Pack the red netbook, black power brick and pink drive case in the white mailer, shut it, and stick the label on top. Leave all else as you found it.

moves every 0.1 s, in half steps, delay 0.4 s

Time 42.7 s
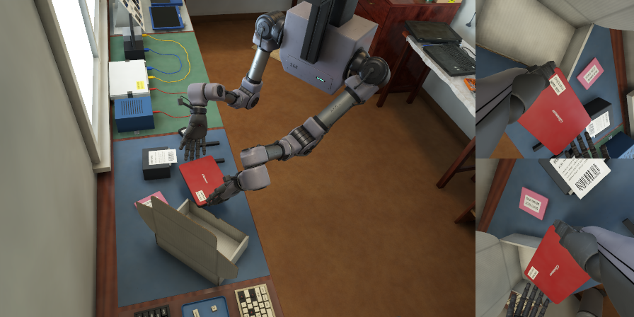C549 R477747478527510404471596502028t555604574i530642598m505651605r480642600l456621587e526757572 L494748445441525577510408538027t555396574i530357597m505351606r480359601l456379587e574733482

Rm504492507r497490509 Lm506509508r495509508
Rm504492508r497490509 Lm506509508r495509508 B501498502
Rm504492507r497490509 Lm506509508r495509508 B502497504
Rm504492507r497490509 Lm506509508r495510508 B503495508
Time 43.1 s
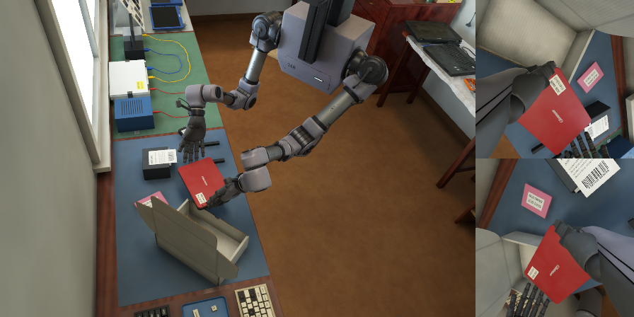C549 R477747476529510405471596501028t555604574i530642598m505651605r480643600l456621587e524757571 L494748443439525575509408538027t555396574i530357597m505351606r480359601l456379587e573733482

Rm504492508r497490509 Lm506509508r495509508 B504494510
Rm504492507r497490509 Lm506509508r495509508 B505493512
Rm504492508r497490509 Lm506509508r495509508 B506493512
Rm504492508r497490509 Lm506509508r495510508 B505493512
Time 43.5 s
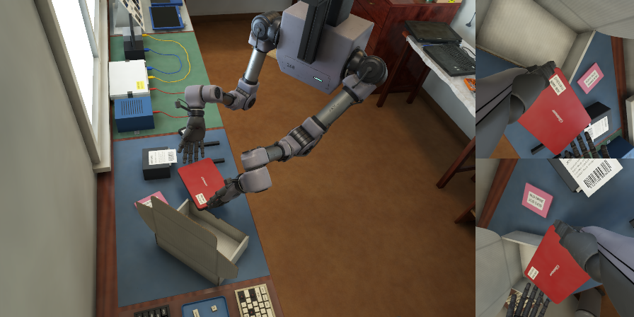C549 R476747476530510405471596501028t555604574i530642598m505651605r480643600l456621587e522757571 L494748442438525575509408538027t555396574i530357597m505351606r480359601l456379587e572733482

Rm504493507r497490509 Lm506509508r495510508 B505493511
Rm504492508r497490509 Lm506509508r495509508 B504494510
Rm504492508r496490509 Lm506509508r495509508 B503496507
Rm504492508r496490509 Lm506509508r495509508
